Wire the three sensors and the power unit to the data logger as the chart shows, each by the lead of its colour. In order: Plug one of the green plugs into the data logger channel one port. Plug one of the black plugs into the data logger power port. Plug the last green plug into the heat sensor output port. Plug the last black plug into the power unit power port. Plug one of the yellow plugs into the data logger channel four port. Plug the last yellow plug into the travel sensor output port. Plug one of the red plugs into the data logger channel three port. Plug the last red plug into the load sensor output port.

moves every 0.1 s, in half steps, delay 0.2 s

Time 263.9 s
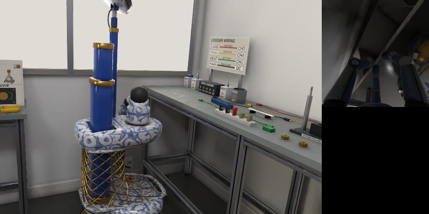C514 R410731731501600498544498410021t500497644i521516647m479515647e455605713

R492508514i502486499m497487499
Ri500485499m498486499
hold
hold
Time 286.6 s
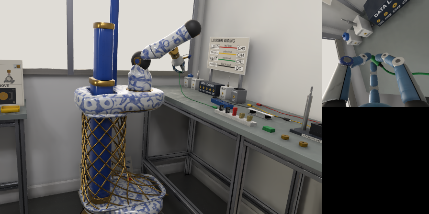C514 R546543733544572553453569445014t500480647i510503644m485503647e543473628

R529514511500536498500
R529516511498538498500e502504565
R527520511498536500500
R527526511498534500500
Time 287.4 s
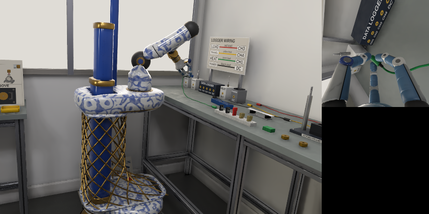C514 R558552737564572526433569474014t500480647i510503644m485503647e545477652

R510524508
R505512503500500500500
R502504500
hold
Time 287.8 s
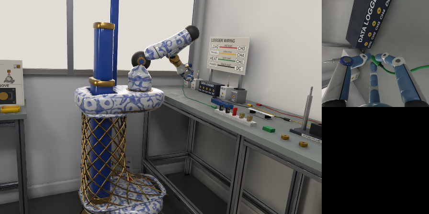C514 R561559740565572523432570476014t500480647i510503644m485503647e546480656

hold
R500500500
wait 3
R507506505
R518512511
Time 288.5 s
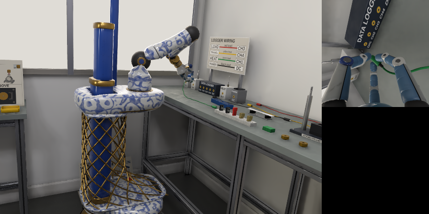C514 R562559740565572523432569476014t500480647i510503644m485503647e546480656

R525518516e512524508
R530522519
R530522519
R525518516
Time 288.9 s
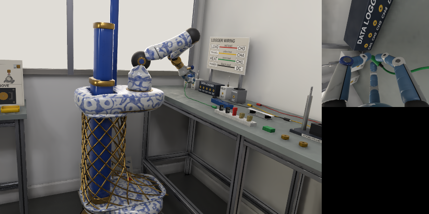C514 R567563743565572523432569476014t500480647i510503644m485503647e548484657

R518512509
R509506504
hold
hold
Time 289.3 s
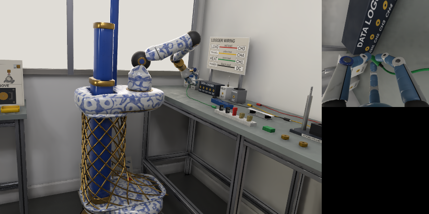C514 R571566745565572523432569476014t500480647i510503644m485503647e549487659

R500500500
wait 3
R509504502
R519508503500500498500
R523510502
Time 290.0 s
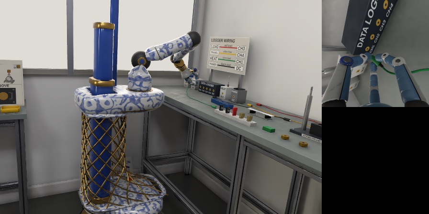C514 R572567745565572523432569476014t500480647i510503644m485503647e549488659

R519510503
R513508506
R509506506
R507504507
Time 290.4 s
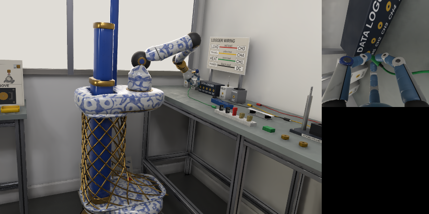C514 R576568746566572523433570476014t500480647i510503644m485503647e550489659

R505504505
R505502505
R507498503500502498500
R506500501504502487500
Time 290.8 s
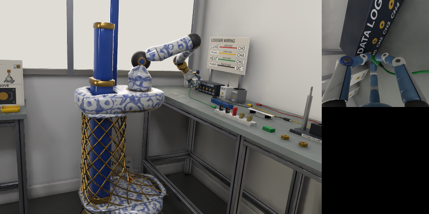C514 R577569747566572523433570476014t500480647i509503644m485503647e550490660

R504502501509500474500
R504502501512500467500
R504502501512500467500
R505504503512500467500e501526526
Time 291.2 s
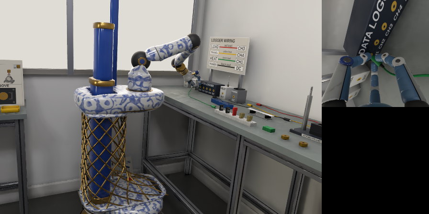C514 R578569747576560526444580480014t500480647i509502644m485507647e549491663

R505506503512500467500
R507504503511500471500
R504502501508500478500
hold
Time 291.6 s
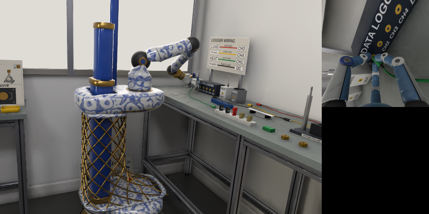C514 R578569748587539531463592487014t500481647i509500643m486509647e549496669

hold
R506500499
hold
Rt500491500i507504501m494503500
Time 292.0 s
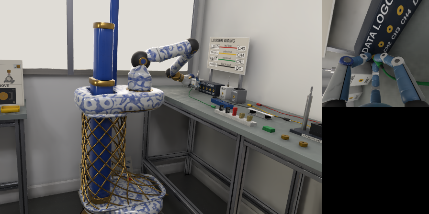C514 R578569748588535531467594488014t500481647i508500643m486509647e549497670

Ri507504499m492504499
Rm493504499
Rt500492501i507504499m494504500
Rt500490501i509505501m499501501
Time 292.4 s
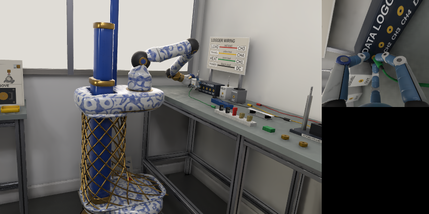C514 R579569748589534531468594488025t500476646i514503642m481512646e549497670

Rt500488502i508505502m502499501
Rt500487502i506503502
Rt500489503
Rt500491504i501500500
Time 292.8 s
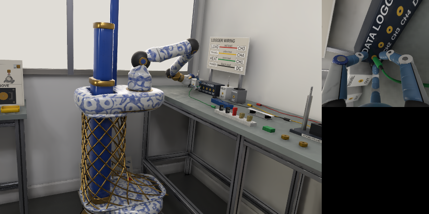C514 R579569748589534531468594488035t500471645i522508644m480512647e549498670

Rt500493505
Rt500495505
Rt500497504
Rt500498502
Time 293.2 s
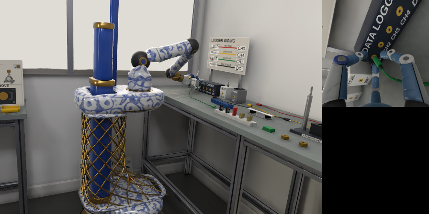C514 R578569748589534531468594489034t500472648i523508644m481512647e549497670

R507504503500498500500t500507498i500506503m503497499
R502512500498486502500t500511498i495503503m505496500
R495518497498476502500i492500502
R493510495500480502500t500507499i490496501m505497500
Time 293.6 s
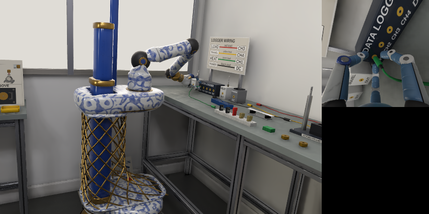C514 R578570748588534535469594487029t500477647i522512646m483510647e550497669

R496504499t500506500i490494500m505497500
Rt500505500i496497500
Rt500501499i499499499m502499499
Rt500509494i489494493m512493492
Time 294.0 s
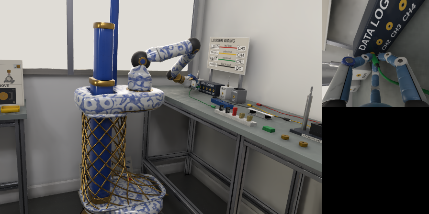C514 R577571748584534542470594485013t500484648i512507647m488507648e551497666

Rt500517490i480489486m522487484
Ri482489488m520488486
Rt500522487i476486482m526485480
R500500502t500524485i474485479m528484477
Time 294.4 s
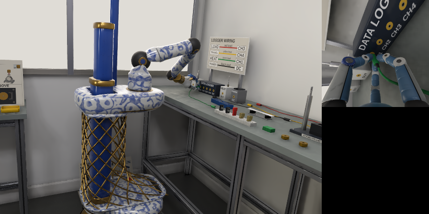C514 R578571748584534542470594485009t500485646i510505645m490506646e551497666

R503500504t500525485
R507500505m528483477
R509500506
R512500508
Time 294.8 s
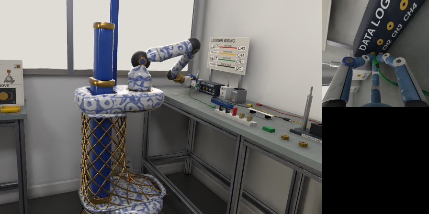C514 R578571748584534542470594485008t500487645i509506644m490506645e551497666

R512500508
R515500505
R519500503
R517504505
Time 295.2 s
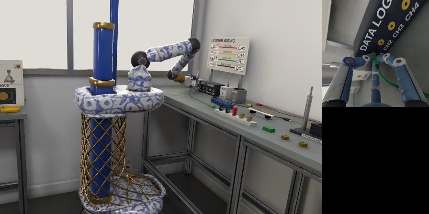C514 R579571749584534542469594485008t500487645i509506644m490507645e551497666

R514508510
hold
R509502506
R511502506498500500500
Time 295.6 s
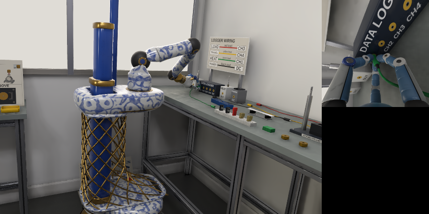C514 R579571749584534542470594485008t500487645i509506644m491507645e551497666

Rt500522486i475483479m527481476
hold
hold
R504502501
R498502498
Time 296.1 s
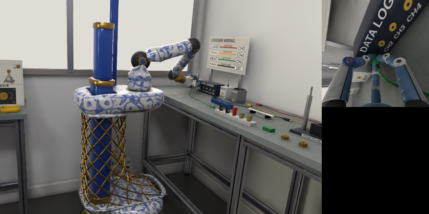C514 R579571749584534542470594484008t500487645i509506644m491506645e551497666

R498502498
hold
hold
Rt500512494i486491491m515490490
Rt500501500i499500500m501500500
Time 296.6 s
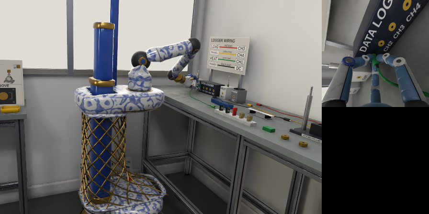C514 R579571749584534542470594484009t500485645i510505644m490505645e551497666

Rt500499500i501500500m499500500
Rt500499500i501501500m499501500
Rt500499499i501501499m499501499
Rt500498499i502501499m498501499
Rt500494500i507504501m493505500
Rt500493501i507504502
Rt500495501i506504502m494504501
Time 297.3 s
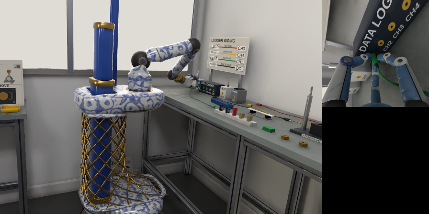C514 R579571749584534542470594484015t500482645i512506644m487507645e551497666

Rt500498501
hold
Rt500498501
R502498502
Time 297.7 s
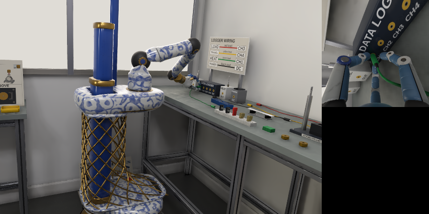C514 R579571749584534542470594484028t500478646i519511646m481511646e551497666

R500496500t500497501
R498488498t500497502
R491478496t500497502
R482466491
R473452485t500501500
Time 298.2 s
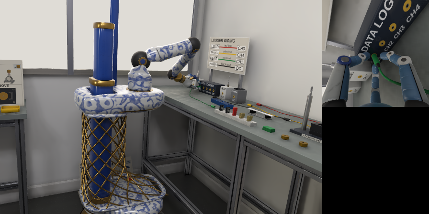C514 R578569748584534542470594484030t500476647i519511646m481511646e550495665

R467442478500498500500t500502499
R467440468500496502500
R481448455499490504500
R503462442495480507500
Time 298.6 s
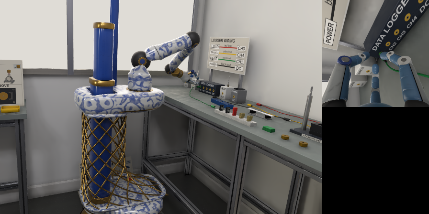C514 R572557744583535544469594484029t500477647i519511646m481511646e547485660

R522476433493472507500
R533488427494468509500
R538498423494466509500
R540502421492464510500
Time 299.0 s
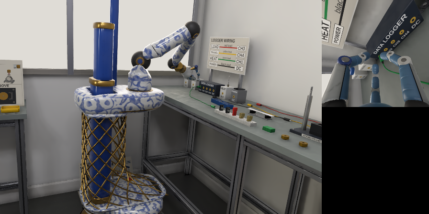C514 R574552731572541556468591475029t500477647i519511646m481511646e543473637

R542504421492462510500
R542506421490462510500
R544512420489464508500
R542516423489464506500
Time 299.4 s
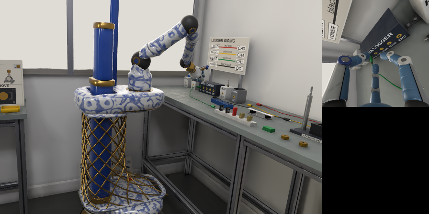C514 R582553715553549569470587461029t500477647i519511646m481511646e536471610

R544518420489464506500
R542522421489464506500
R542526423489464506500
R543530425489464504500
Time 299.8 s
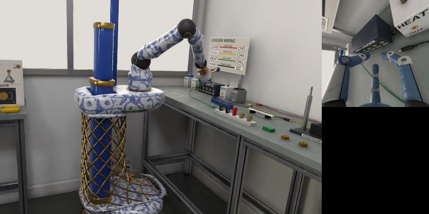C514 R590557699532557575479582447029t500477647i519511646m481511646e533479593

R540530429489468504500
R533530437491472504500e515546485
R524522455492478501500e513536491
R515514473494486501500
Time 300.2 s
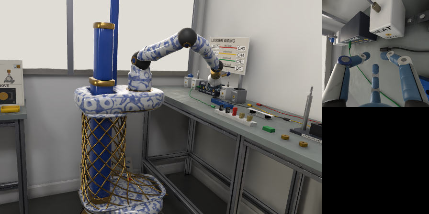C514 R597564684512564576490577437029t500477647i519511646m481511646e535490587

R506506489
hold
R500500500
hold
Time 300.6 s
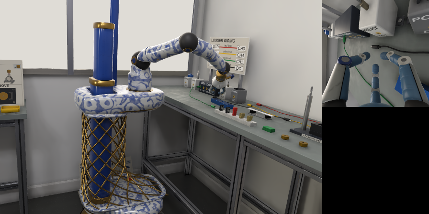C514 R599566680507566575494575435029t500477647i519511646m481511646e536493586

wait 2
R503508516500498500500
R508516533500496500500
R511524547500496500500
R510528553500496500500
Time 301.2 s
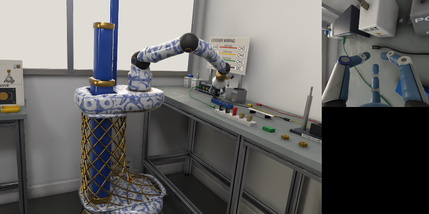C514 R600567684506566575495575435029t500477647i519511646m481511646e539494589

R508528553500496498500
R505530546500496498500
R501528528
R499524515
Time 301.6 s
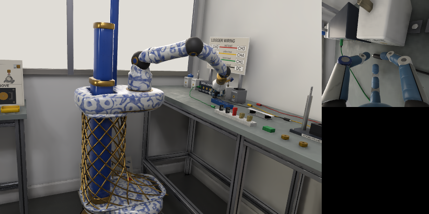C514 R602574695503566575497575434029t500477647i519511646m481511646e545499597

R499518504
R500514502
Ri501503501m499502501
R500508502i501505502m499504502
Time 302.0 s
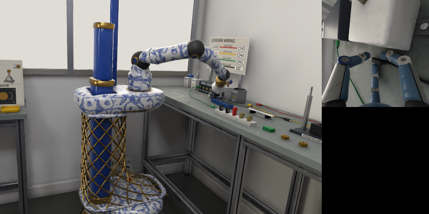C514 R602577696504566575498576434027t500477647i519507645m481508645e547501598

Ri502507502m499506502
hold
Rt500504500i491499501m509499501
Ri487496496m513496496
Rm512497496
Ri494501498m506501498
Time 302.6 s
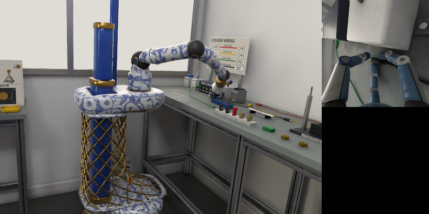C514 R602577696504566575498575434017t500480647i514504645m485504646e547501598

Ri495504500m505503500
Ri496504500
Rm504503500
hold
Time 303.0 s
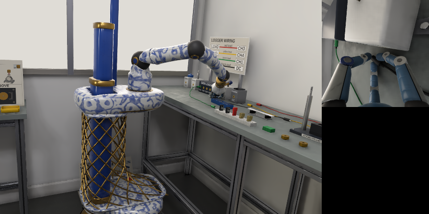C514 R602578696504566575498575434015t500481647i513504645m486504645e547501598

hold
hold
Ri484495491m516495491
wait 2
Ri486497493m516498493
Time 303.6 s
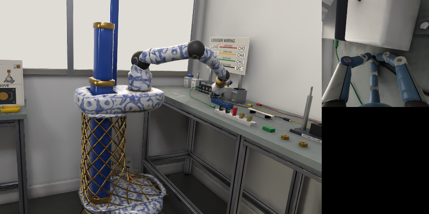C514 R602578696504566575497575434014t500481647i512502644m487502645e547502598

Rm516500493
hold
hold
hold
hold
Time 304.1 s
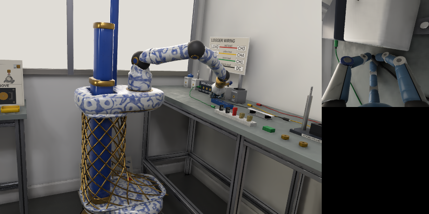C514 R602578696504566575497575434013t500481647i511502644m487501644e547502598

R500494500
R500486498
R499474496e493488493
R499466492e490486490
R500462488
R499462484
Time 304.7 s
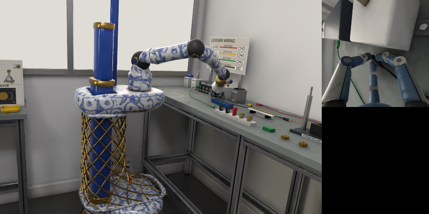C514 R602574696504566575498575434013t500481647i511502644m487501644e546499597

R498476490
R499492496
hold
hold
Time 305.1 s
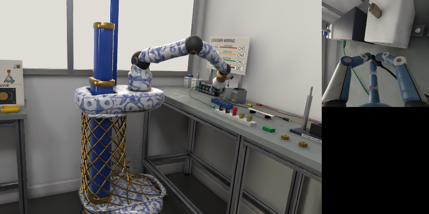C514 R601568693504566575497575434013t500481647i511502644m487501644e544496595

R482482499500502500500
R461464499498506500500
R437452500498510500500
R419452503498516500500
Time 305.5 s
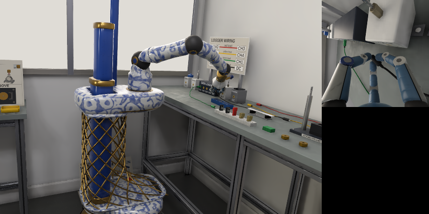C514 R599566693505566575497575434013t500481647i511502644m487501644e541491594

R407458514496520501500
R405468524494524503500
R416470542494528503500
R434470559494530503500
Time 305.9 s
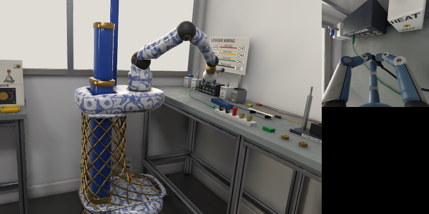C514 R582557695515568572488574433013t500481647i511502644m487501644e528471595

R466472580494530503500
R497474590494530503500
R521478590496528503500
R527480580496526503500
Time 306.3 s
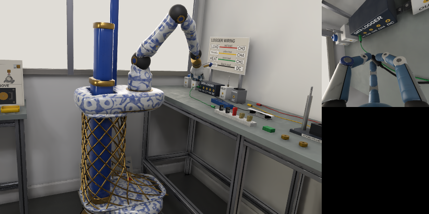C514 R572551709528571565472571435013t500481647i511502644m487500644e520454618

R513486548496524501500
R488492510498524498500
R460502469498526498500
R446508441498528500500
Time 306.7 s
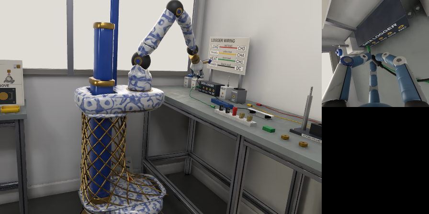C514 R575547722538572557459569440013t500481647i512502644m487500644e514447638

R451516436500532500500
R472520440500536500500e446482525
R506524456498536500500e478494535
R538526474498536500500e517508535
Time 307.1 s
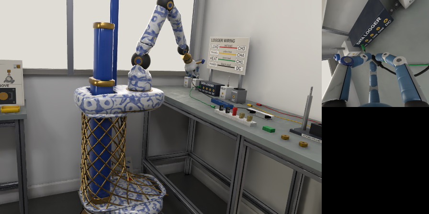C514 R566550711550572548447569451013t500481647i511502644m487501644e501442640

R568530491498534502500e552522537
R584532504498530500500e567532540
R580538515498524500500e572538537
R569542519498516500500
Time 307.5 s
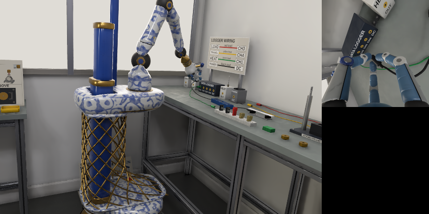C514 R576555706560572534436569466013t500481647i511502644m487500644e509446647

R550544517498508500500
R531540514
R516528509
R505514505
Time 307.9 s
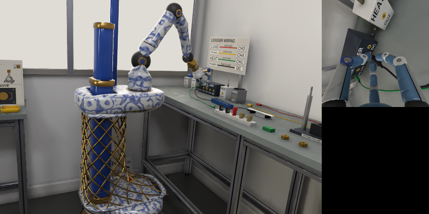C514 R589563709563573526432568472013t500481647i511502644m487500644e521454653

R502506502
hold
hold
R500500500500502498500
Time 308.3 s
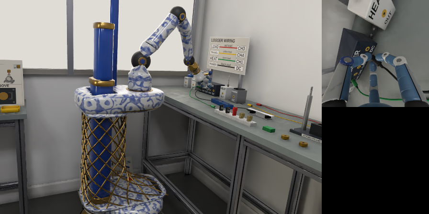C514 R590566710563573527433568472013t500481647i511502644m487500644e524455653

hold
R498500500500500500500
hold
R500500500
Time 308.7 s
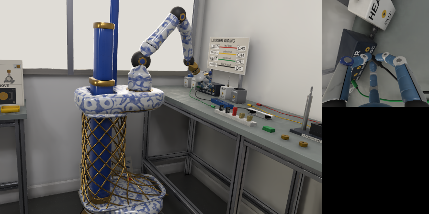C514 R590566710564573526433569472013t500481647i511502644m487500644e524455653

hold
R509504502
R515508505
R520510506
R520508506
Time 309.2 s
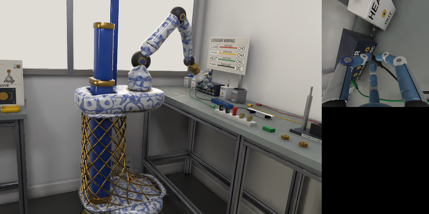C514 R591567710564573526433569472013t500481647i511502644m487500644e525457654

R514506508
R510506508
R505504507
R505504507
